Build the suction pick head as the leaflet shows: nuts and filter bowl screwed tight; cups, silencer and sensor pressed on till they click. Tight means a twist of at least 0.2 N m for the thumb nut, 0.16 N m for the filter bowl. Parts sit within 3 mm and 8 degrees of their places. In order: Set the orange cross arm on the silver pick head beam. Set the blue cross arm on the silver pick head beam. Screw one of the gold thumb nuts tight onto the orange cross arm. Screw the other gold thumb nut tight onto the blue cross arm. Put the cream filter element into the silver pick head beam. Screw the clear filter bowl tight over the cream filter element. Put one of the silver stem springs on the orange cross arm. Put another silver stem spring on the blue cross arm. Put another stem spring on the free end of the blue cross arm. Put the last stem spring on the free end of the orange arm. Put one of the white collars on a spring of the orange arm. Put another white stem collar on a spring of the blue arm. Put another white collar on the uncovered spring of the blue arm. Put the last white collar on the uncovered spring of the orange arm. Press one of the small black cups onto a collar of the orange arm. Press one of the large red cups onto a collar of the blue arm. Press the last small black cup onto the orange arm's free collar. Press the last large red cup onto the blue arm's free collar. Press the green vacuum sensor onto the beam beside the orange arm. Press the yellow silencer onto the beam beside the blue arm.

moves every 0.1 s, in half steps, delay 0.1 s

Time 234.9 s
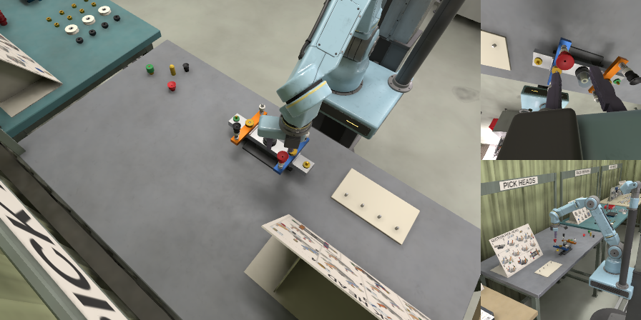C560 R529654349500600500401500516040e567574416

R443512584
R441514588
R439516591
R441520586500500500495
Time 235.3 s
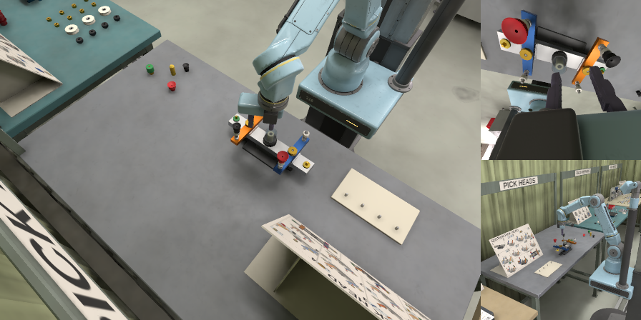C560 R517657368500600500401500516040e564572424

R441524584
R441526584
R443528586
R441530586
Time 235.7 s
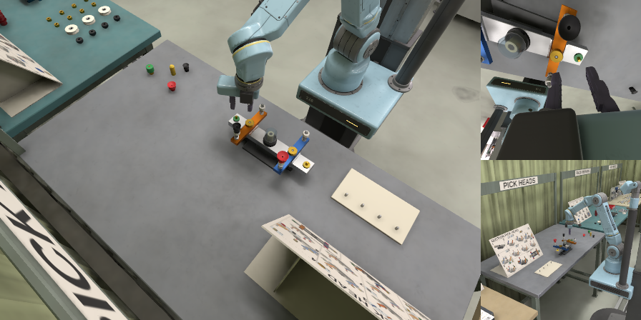C560 R503662386500600500401500516035e559572430

R443530584
R441530586
R443530586
R441530586e460516517
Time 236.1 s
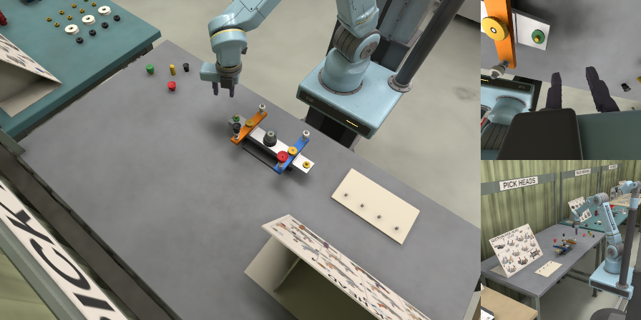C560 R491669405500600500401500516035e551574435

R442528582
R443528584
R443530584
R443530584
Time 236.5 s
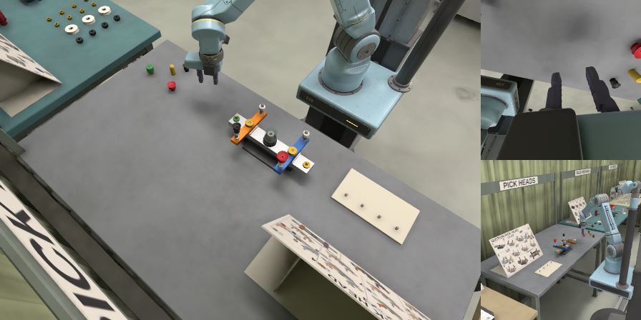C560 R478675424500600500401500516035e541579440

R443528584
R441528586
R443530584
R446528580
